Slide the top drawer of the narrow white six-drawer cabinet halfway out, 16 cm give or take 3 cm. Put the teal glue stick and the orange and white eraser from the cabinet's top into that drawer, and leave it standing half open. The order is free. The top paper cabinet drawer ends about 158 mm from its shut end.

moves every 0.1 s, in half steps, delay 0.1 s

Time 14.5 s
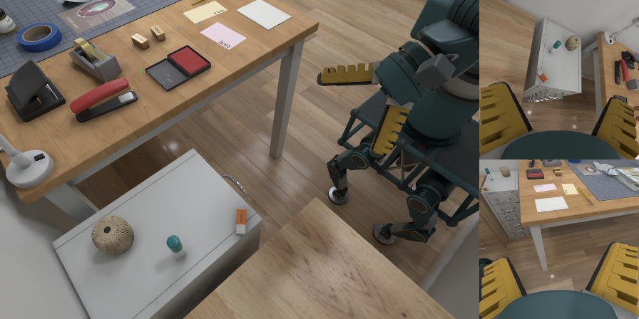C557 R602585528420546462449483584087e678490524 L541581323427565477443461572087e582469358

hold
L494508506
L486520516502498500500
L475538531506492502500
L465556543510484506500
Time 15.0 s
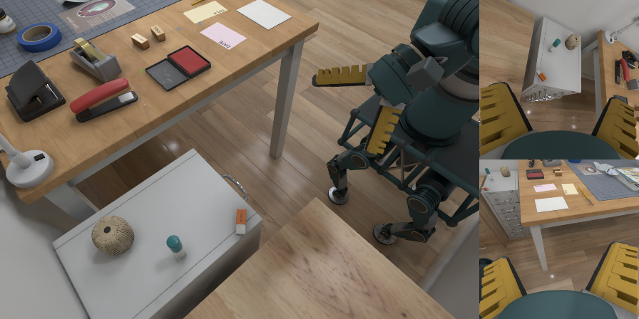C557 R602585528420546462449482584087e678490524 L540584326427565477442460571087e580470357

L461564549514478510500
L461566549518472511500
L465562545520468511500
L467564545520468511460
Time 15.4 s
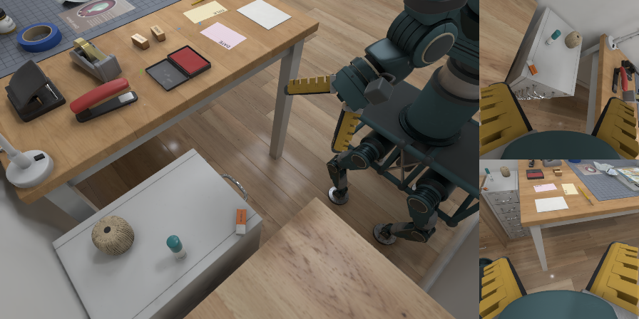C557 R602585528420546462449482584087e678490524 L532597335427563472435449556087e566481358

L467564543520470511460
L467566541520470511460e446568511
L469566539520468511500e452570511
L471566537518470511500e456568513
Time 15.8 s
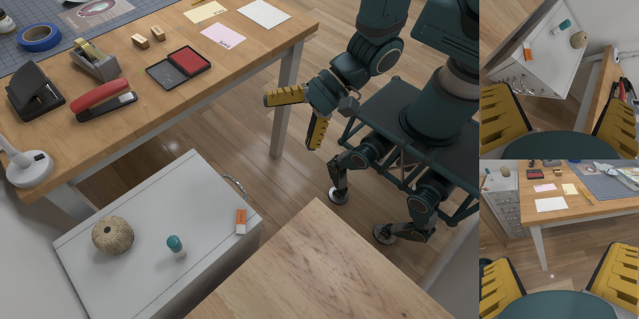C557 R602585528420546462449483584087e678490524 L525611344429561465429437532081e553495361

L471568539520470511467e460570513
L471570537520470511500e462572515
L473572535520468511500e468574509
L477572531520470511500
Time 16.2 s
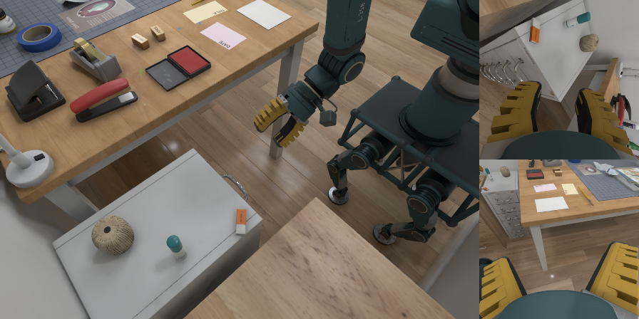C557 R602585528420546462449482584087e678490524 L519625352432561459431428506040e545510364

L479574529520470511500
L479576527520470511500
L481578525520470511500
L485578520520470511500e490578498
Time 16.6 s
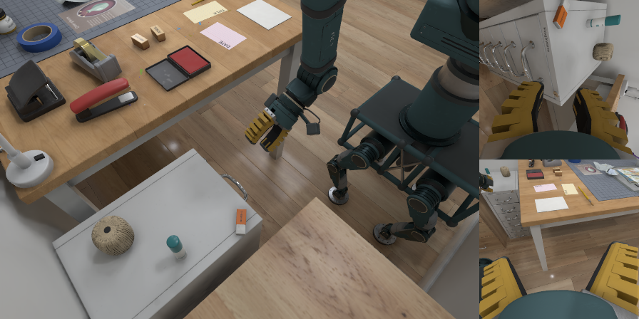C557 R602585528420546462449482584087e678490524 L514641357437562453439423480039e540526366

L488580516518472509500e496580492
L490588512516476508500e500586496
L494580508512484506500e502576498
L496558506506492504500
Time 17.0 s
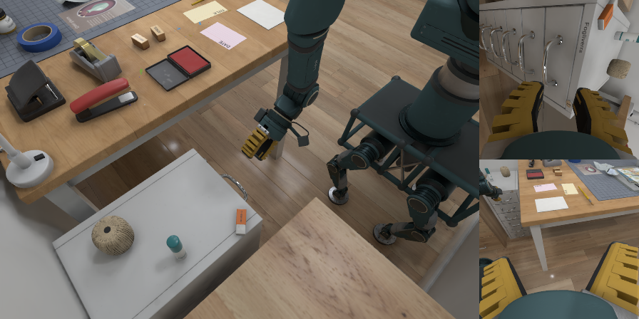C557 R602585528420546462449483584087e678490524 L511659361443564449450423460039e538543365

L500534502
L500514500
L500502500
L500498500502500500500
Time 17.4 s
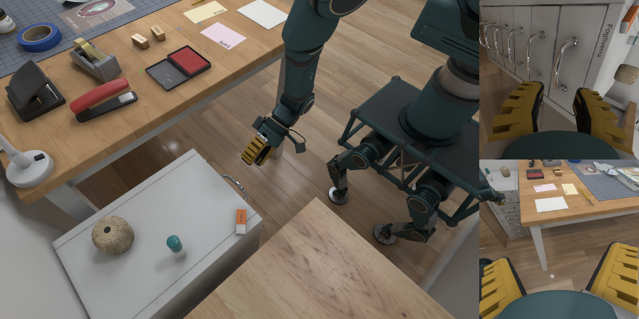C557 R602585528420546462449483584087e678490524 L511665361443564449452423458039e539552366

hold
hold
L494508496
L488520488
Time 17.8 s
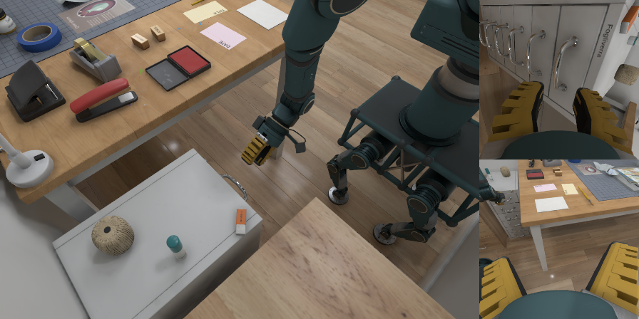C557 R602585528420546462449483584087e678490524 L511665361443565449452424457039e539551366

L477534477
L469548465
L465550463e512548490
L469544469e512544492
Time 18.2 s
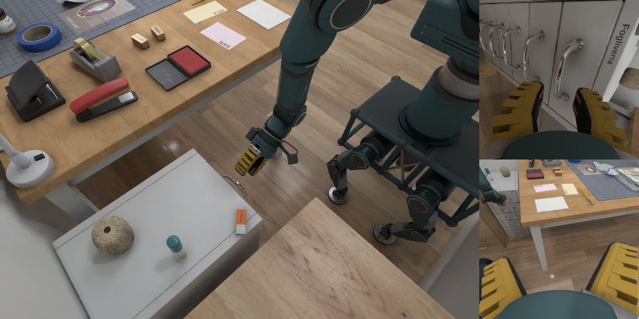C557 R602585528420546462449483584087e678490524 L506673356443565449452424457039e540557365

L473532477e510534494
L477526481
L486516488
hold
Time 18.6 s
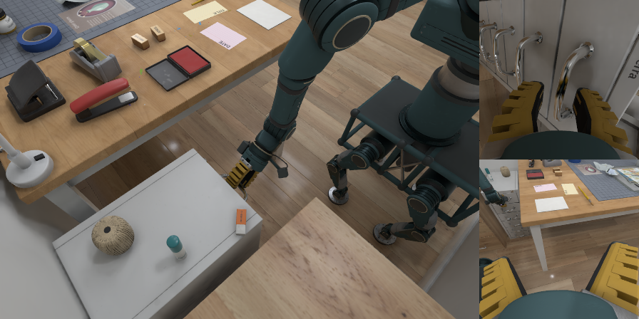C557 R602585528420546462449483584087e678490524 L500680351443565449452424457039e542565364

hold
L500500500500500500460
hold
hold
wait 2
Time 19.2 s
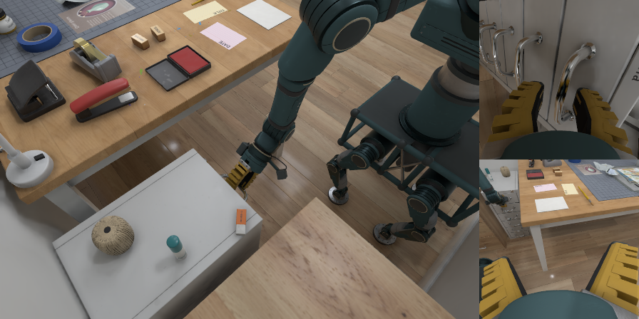C557 R602585528420546462449483584087e678490524 L500680350443565449452424457038e542566364

hold
hold
L500502500
hold
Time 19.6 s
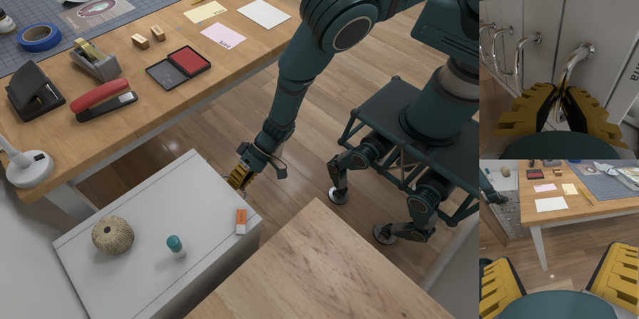C557 R602585528420546462449482584087e678490524 L500680350443564449452424457009e542566364

hold
L508502508
L518502515
L533504529
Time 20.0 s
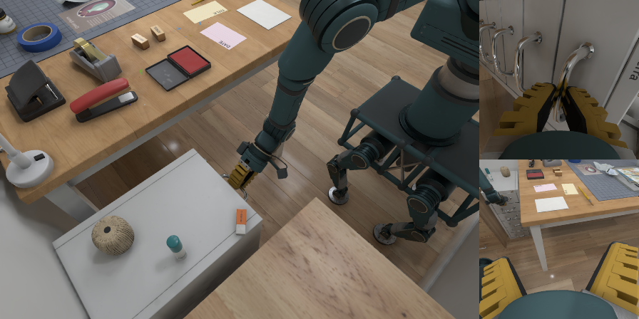C557 R602585528420546462449483584087e678490524 L501679351443564449453423457008e542565364

L549504543500502498500
L566506558e496504514
L568506560e498506514
L557504552e498508516
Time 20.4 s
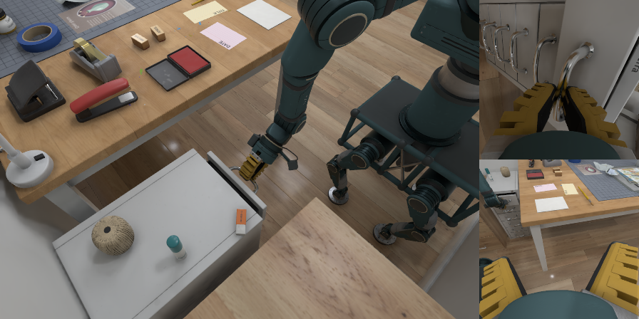C557 R602585529420546462449483584087e678490524 L510679359442564449453423457008e541566366

L557504550
L559504552
L557504552
L551504547e501516520
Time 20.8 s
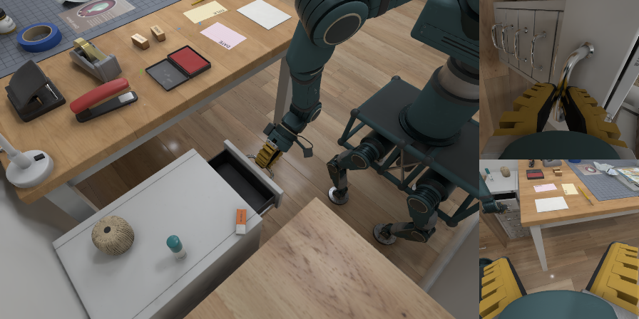C557 R602585528420546462449483584087e678490524 L521679369442564449453423457008e541567370

L547504543e500514516
L537504533e500512514
L527504525500500498532e500510512
L514504514
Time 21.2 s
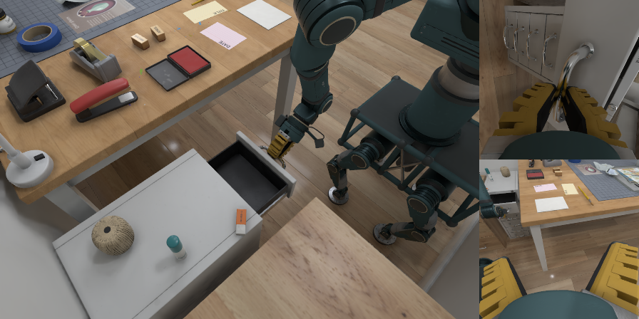C557 R602585528420546462449483584087e678490524 L529680376442564449453423457008e541570374

hold
hold
L502504502500502498500
hold
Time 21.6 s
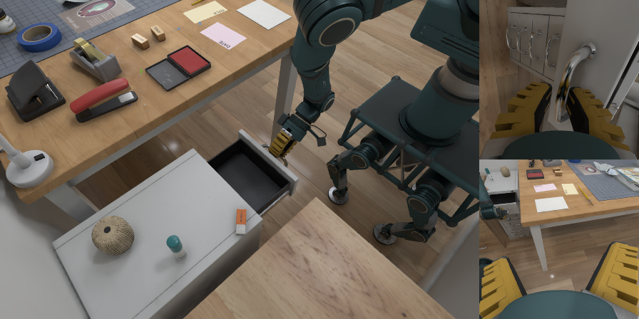C557 R602585528420546462449483584087e678490524 L530680377443564449452423457032e541571375

hold
hold
L508488510
L516470518
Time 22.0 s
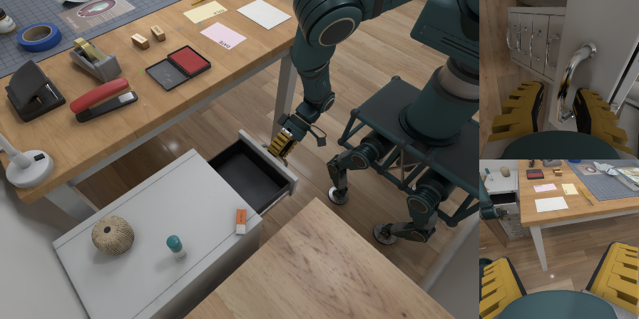C557 R602585528420546462449483584087e678490524 L531680377443564449452423457039e541571375

L516442516496502498500
L510420506490506496500e482434504
L498410496482512493500e482422504
L490418486474518489500e486430512
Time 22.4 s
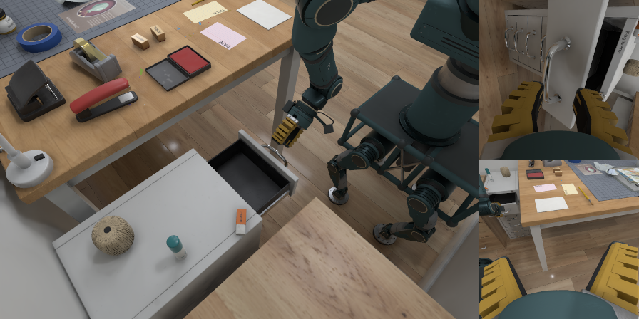C557 R602585528420546462449483584087e678490524 L533667380442563449449423462039e538562376

L479432473470520487500e488432512
L473446463470520487523e492442510
L469460451470520487500e496456506
L465470447470522487500e498466504
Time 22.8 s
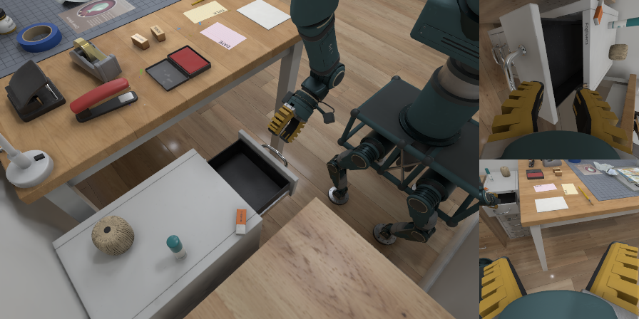C557 R602585528420546462449483584087e678490524 L529653374440558444438423486040e536548378

L462482443470520487500e500482500
L464490443470520487500e500490500
L462492439470522487500e500494500
L462490439470522487500e500494500
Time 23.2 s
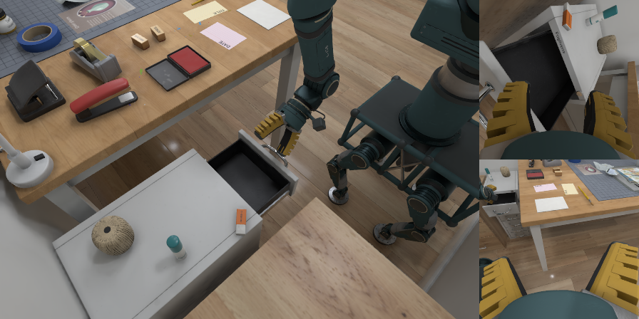C557 R602585528420546462449483584087e678490524 L521650362437551442431429513064e535543378

L464492441472520487500e498496502
L464492443472520489500
L462492443472520489500e502504496
L464492443470520487500
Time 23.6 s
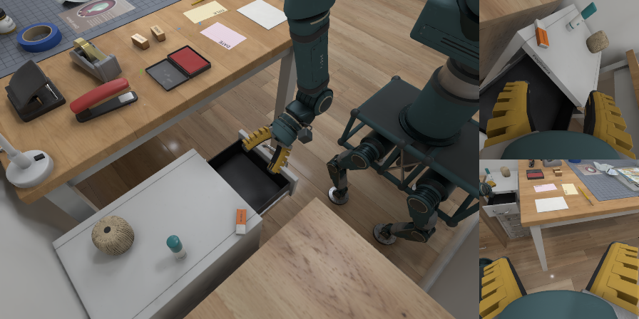C557 R602585528420546462449482584087e678490524 L514648349432545442429441538064e535542379

L464490441470520487500
L462492441470520487500
L462492441472520487500
L464492443472520487500e502508490
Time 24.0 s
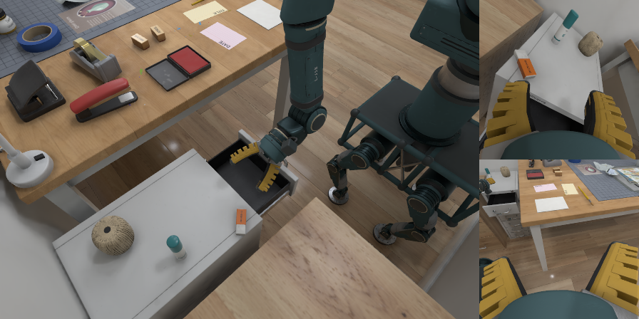C557 R602585528420546462449483584087e678490524 L506646337428539443431459559064e535544378

L464492441472522487500e504514484
L464492441472520487500e502516488
L462490439470520487500e502522492
L464494441472520487500e504522486
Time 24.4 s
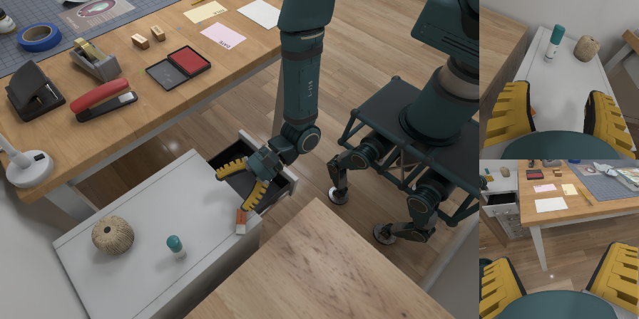C557 R602586528420546462449482584087e678490524 L498645325423534446438479576064e536546376

L456486435474520489500
L458492429478516491500
L464492441486510494500
L475492459494504498500
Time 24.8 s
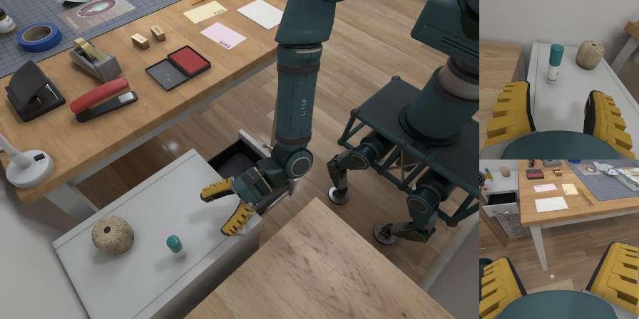C557 R602585528420546462449483584087e678490524 L489643311419531451448498585064e537551373

L487496480
L496500492
hold
hold
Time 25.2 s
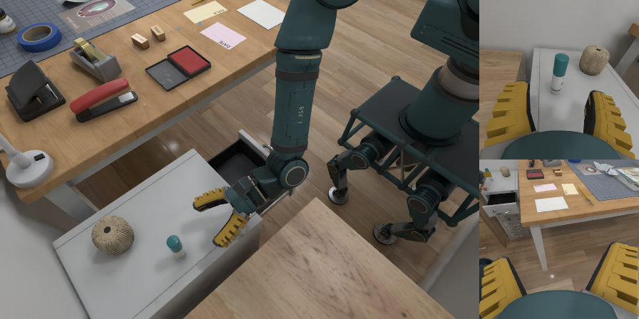C557 R602585528420546462449483584087e678490524 L487642307419531451448500586064e538553370

L490508494
L476516487
L461526477
L453528471
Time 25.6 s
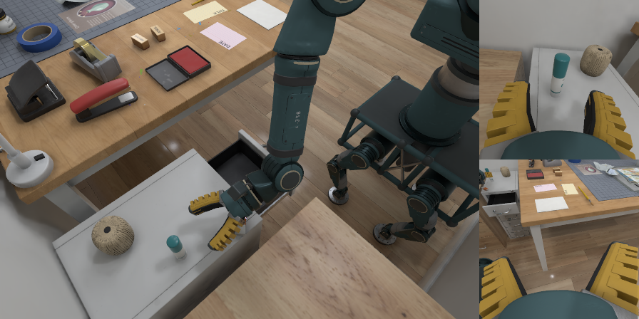C557 R602585528420546462449483584087e678490524 L483644305418531451448500586064e538555369

L455524473
L461512477e513530476
L467504481
L476502483
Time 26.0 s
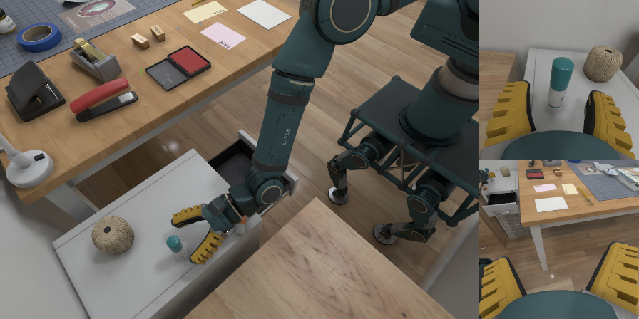C557 R602585528420546462449483584087e678490524 L474648299419531451448500586064e541564365

L484500490
hold
hold
L500500500500500498460
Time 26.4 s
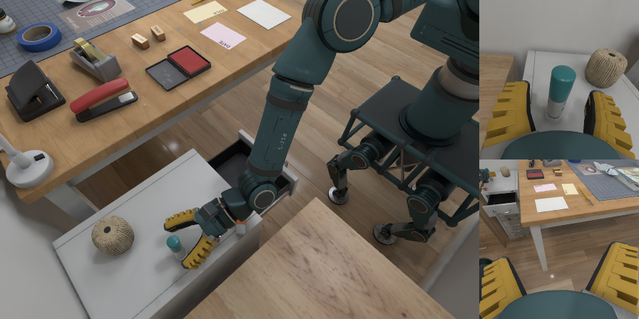C557 R602585528420546462449483584087e678490524 L472648298419531451448500586064e543566363

L500500500500500498460
L500500500500500500460
L500500500500500502460
L500502500500500500475
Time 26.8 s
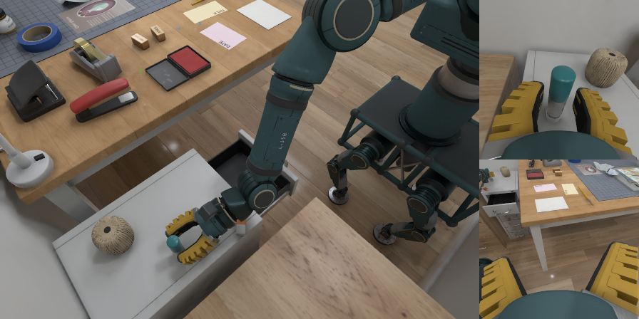C557 R602585528420546462449483584087e678490524 L471648298419531451448500586027e542566363

hold
hold
hold
hold
hold
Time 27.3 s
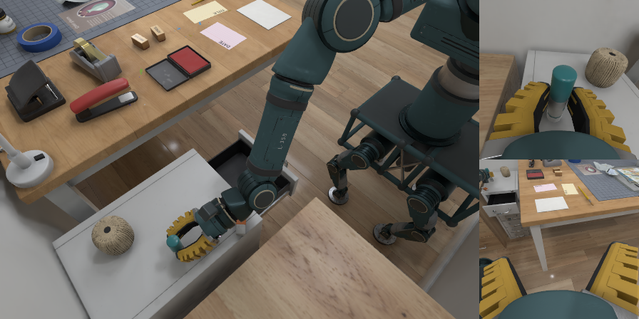C557 R602585528420546462449483584087e678490524 L472649298419531451448500586025e542566363

hold
L500500500
L502498500
L504486502500500500492
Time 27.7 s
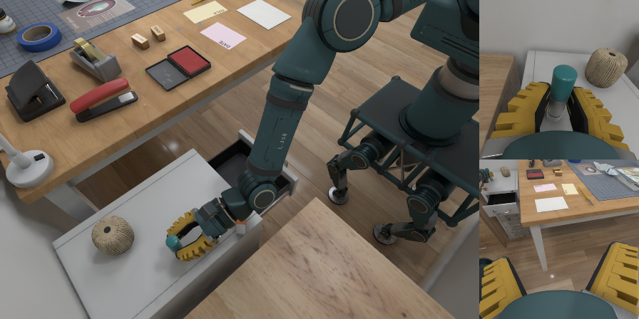C557 R602585528420546462449483584087e678490524 L472648298419531451448500586022e542566363

L508470506
L508462508
L508466508
L506480502
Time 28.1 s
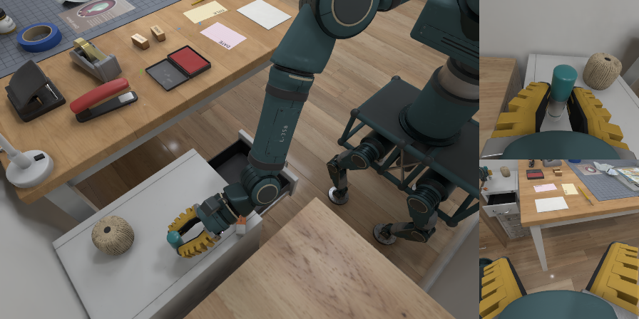C557 R602585528420546462449483584087e678490524 L473644299419531451448500586021e540560365

L502492500500500500505
hold
hold
hold
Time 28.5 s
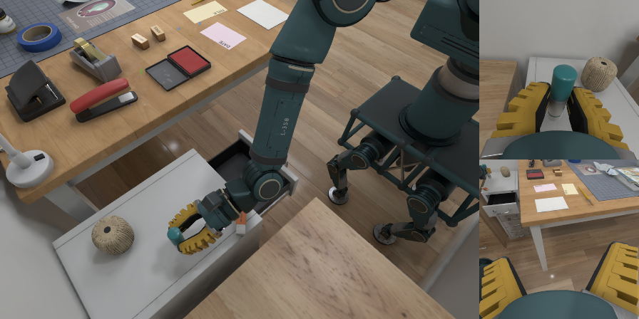C557 R602585528420546462449483584087e678490524 L474641299419531451448500586021e540557365

hold
hold
L506502516502498500500
L515504534506494500500
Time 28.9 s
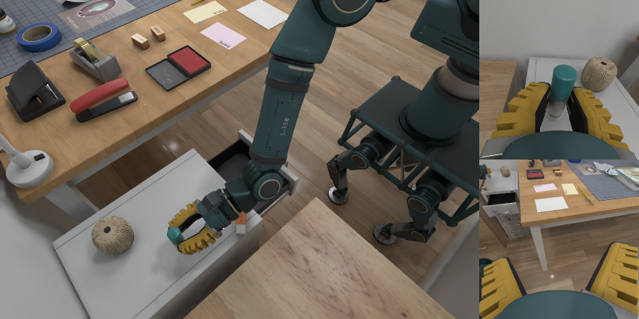C557 R602585528420546462449483584087e678490524 L474641299419531451448500586022e540557365

L519504547514488498500e485476542
L521506549524482495500e485466542
L519504543528478495500
L519506539530476495500
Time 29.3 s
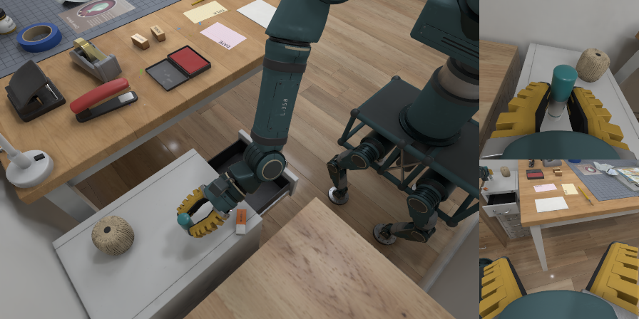C557 R602585528420546462449483584087e678490524 L478642309424539448440491579022e537552372

L517504536530476495500
L517506538532476495500
L517506536530476495500
L517504536530476495500
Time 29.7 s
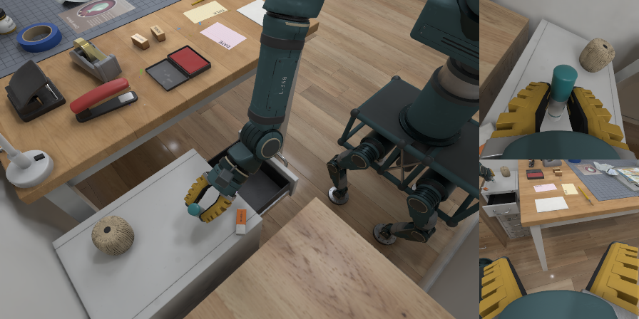C557 R602585528420546462449483584087e678490524 L482643317435553446427477564022e536544375

L515504536530478495500
L515504538532478495500
L517506538532476495500
L517504536530476495500
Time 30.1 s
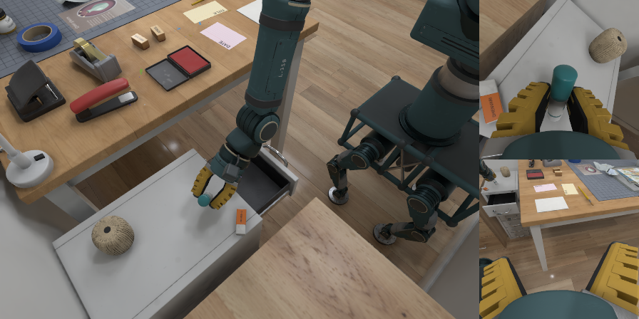C557 R602585528420546462449483584087e678490524 L485644324446567449417467545022e536536376

L517504538530476495500
L517504538530476495500e506470490
L517504536530476495500
L517504536532478493500
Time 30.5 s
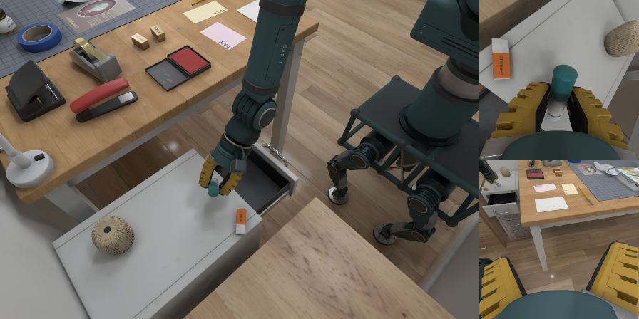C557 R602585528420546462449483584087e678490524 L489645332457579456410463522022e537530376

L517504538532478495500
L517504536530476495500
L517506536530476495500
L515504538532476495500
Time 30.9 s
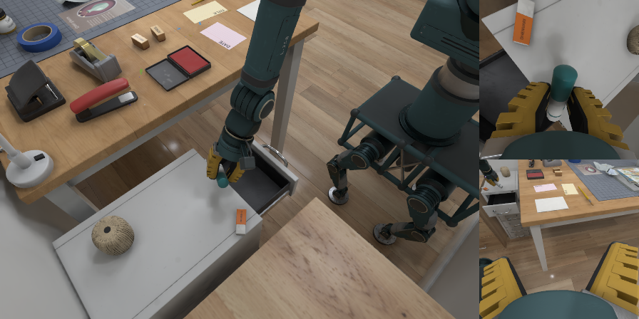C557 R602585528420546462449483584087e678490524 L492646340466589468407464498022e538526373

L517504538532476495500
L517504536530478495500
L517506536530478495500
L515508536530478495500
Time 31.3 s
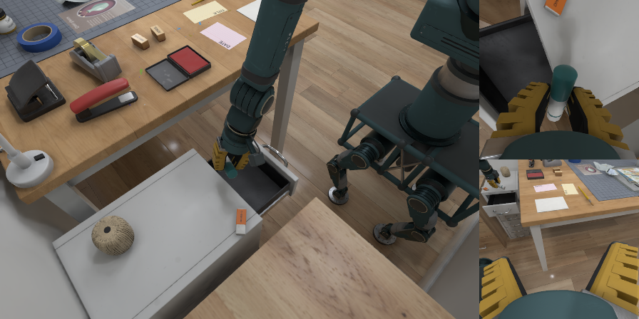C557 R602585528420546462449483584087e678490524 L496647347473595484408470475022e539523370

L515510536532476495500
L515514536532476495500
L515518532532476495500
L513524528530476495500
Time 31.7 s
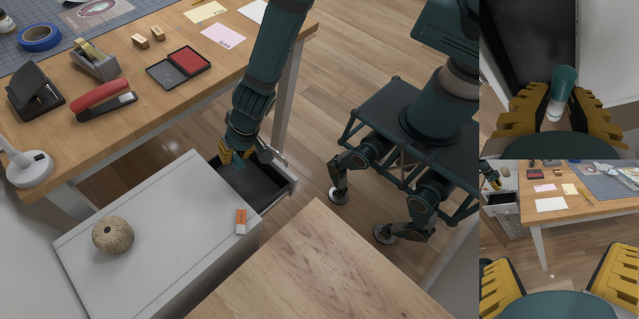C557 R602585528420546462449483584087e678490524 L499650355478597501413481454022e541523364

L511534524530476495500
L511546522530478495500
L506568516526482497500e503574470
L504590510520486497500e501592480
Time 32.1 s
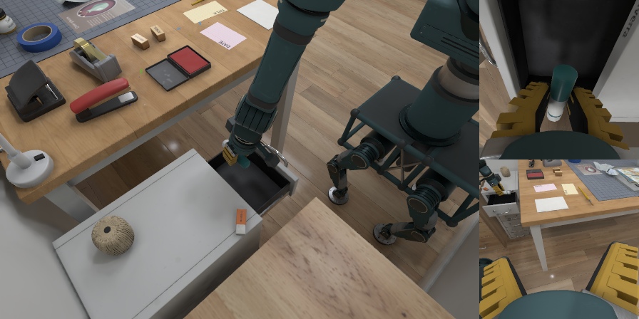C557 R602585528420546462449483584087e678490524 L501658360480596518422495437022e542530356

L502598504
L502592500
L500572500
L500552498
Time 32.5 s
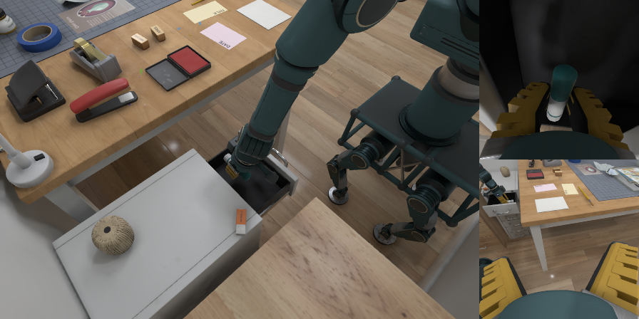C557 R602585528420546462449482584087e678490524 L502677361480595524425500434022e542550355

L500536498
L500528500500500500522
L500518502
hold
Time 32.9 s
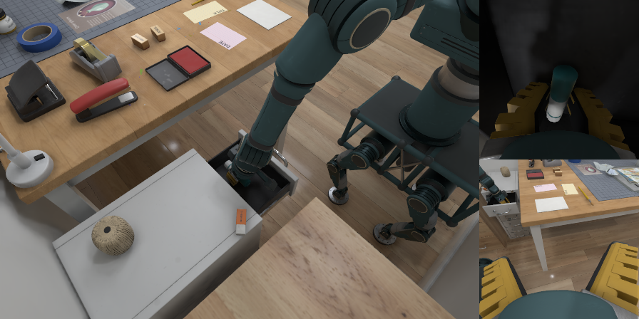C557 R602585528420546462449482584087e678490524 L501684360479595523425500434022e543560356

hold
hold
L500500500
hold
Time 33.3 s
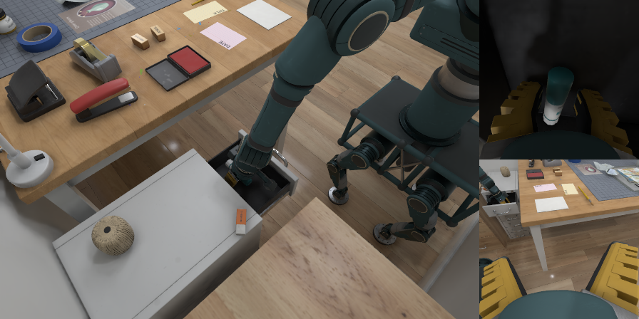C557 R602585528420546462449483584087e678490524 L501685361480595523425500434041e543561356

hold
hold
hold
hold
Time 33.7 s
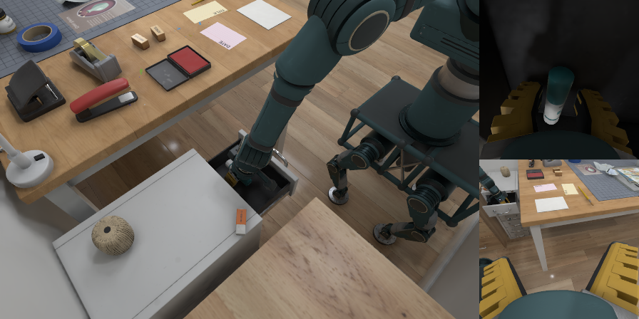C557 R602585528420546462449483584087e678490524 L501685361480595523425500434041e543561356

hold
hold
hold
L500482500
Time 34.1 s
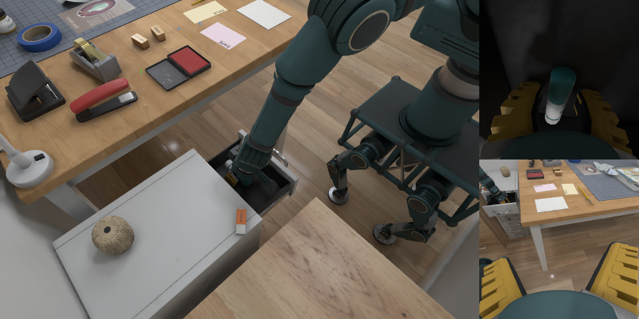C557 R602585528420546462449483584087e678490524 L501685361480595523425500434041e543561356

L500460500
L500428498
L500408498
L500400496494504498500
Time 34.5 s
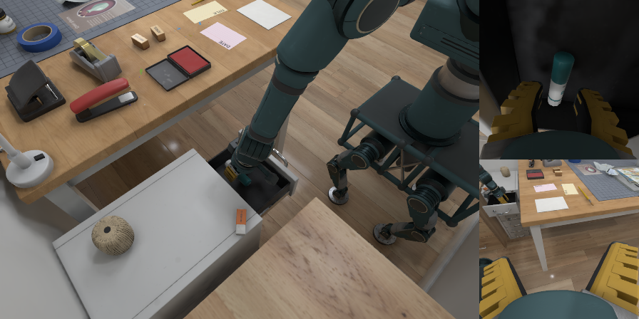C557 R602585528420546462449483584087e678490524 L502674360479595523425500434041e543552354

L500402494488512494500e485398540
L502424486482518493500e480420567
L499444478476524491500e480444575
L501458470472526489500e482462577
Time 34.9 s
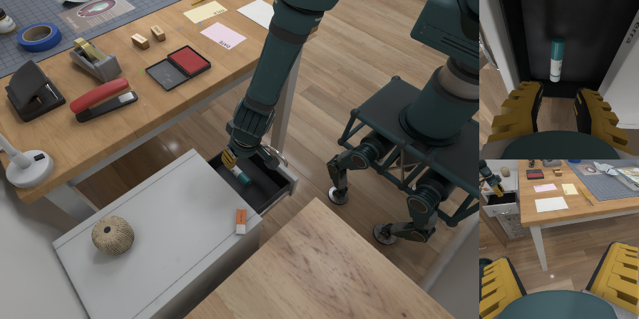C557 R602585528420546462449483584087e678490524 L502656358484598516419496441041e541532360

L501464464470526489514e484474576
L501470458470526489500
L499476454472526489500
L501482450472526489500
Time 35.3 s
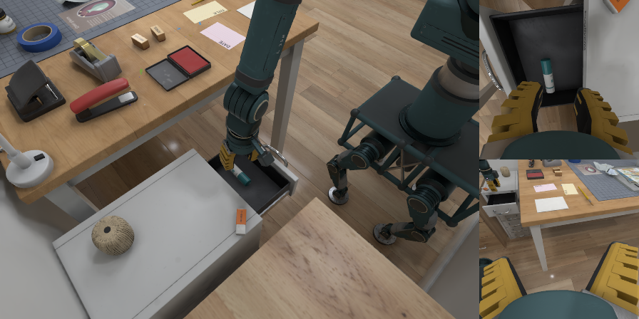C557 R602585528420546462449483584087e678490524 L502649350493600497409493459044e537526374

L501484450472526491500
L501486452472526491500
L501486450472526491500
L503486448470526489500
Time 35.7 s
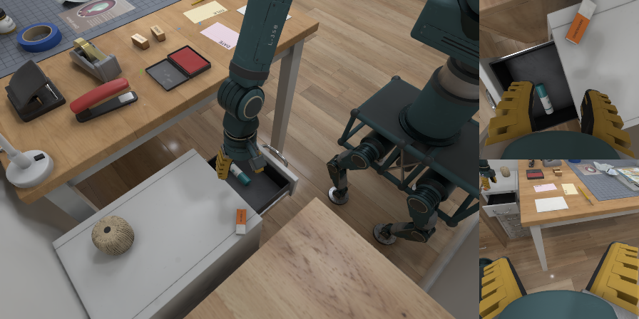C557 R602585528420546462449483584087e678490524 L502646340498598478403493478056e536527383

L503486448470524489500
L501486450472524491500
L501486450476522493500
L503486452482516495500
